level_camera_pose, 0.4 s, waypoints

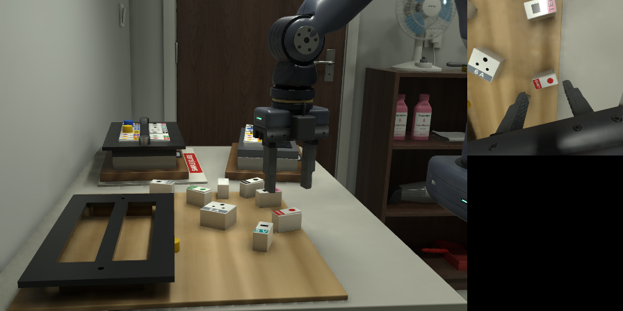R 93 220 742, 0 100 0, 91 0 40, 56. Base. Camera 308, 1 23 97, 100 -2 0
R523555435500600500591500540056 B500500500

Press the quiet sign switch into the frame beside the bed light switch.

R523557436
